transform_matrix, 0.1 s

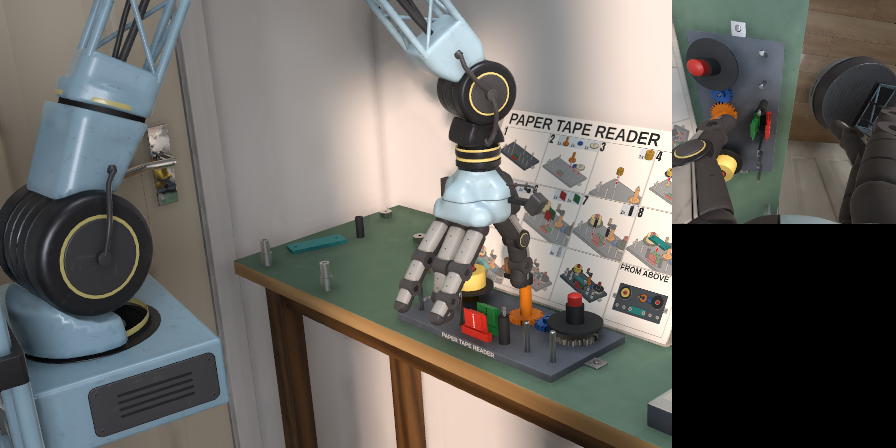R 584 -34 107, -3 -2 -100, -98 -21 3, 129, tips 0 -78 176, 30 122 159, 0 75 178, -30 124 157. Base. Camera -125 -1006 621, 43 85 -32, 87 -48 -9
matrix: 0.212 -0.977 -0.027 0.584 -0.977 -0.212 -0.016 -0.034 0.010 0.030 -1.000 0.107; gripper: 0.129; thumb: 0.000 -0.078 0.176; index: 0.030 0.122 0.159; middle: 0.000 0.075 0.178; ring: -0.030 0.124 0.157
base: 0.000 0.000 0.000

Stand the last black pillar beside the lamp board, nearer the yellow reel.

matrix: 0.212 -0.977 -0.032 0.575 -0.977 -0.212 -0.016 -0.004 0.009 0.035 -0.999 0.117; gripper: 0.115; thumb: 0.000 -0.072 0.176; index: 0.030 0.125 0.157; middle: 0.000 0.064 0.178
